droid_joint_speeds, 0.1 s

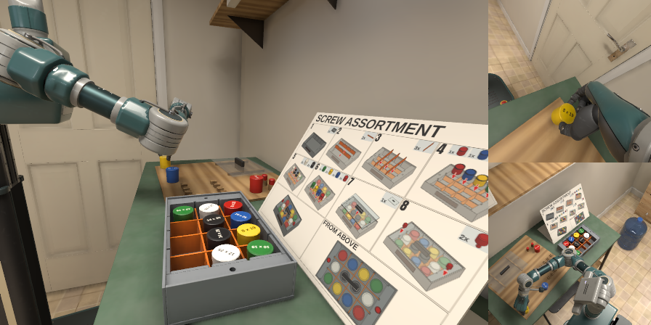R joints 62 21 -74 102 88 -71 -40, 392 121 938, 0 -2 -100, -40 92 -1, 24, tips 15 19 124, 15 74 125, 7 43 72, -10 40 64, -21 39 58. Torso joints 741. Base. Camera 284 -881 1162, 42 88 -25, 91 -42 3

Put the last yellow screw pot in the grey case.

[0.18, 0.02, 0.15, 0.12, 0.16, -0.17, 0.16, 0.91, 0.000, 0.000, 0.000, 0.001, -0.011, 0.000, 0.000, 0.001, -0.014, 0.000, 0.001, -0.013, 0.003, 0.000, -0.015, 0.000, 0.000, 0.000, 0.00]
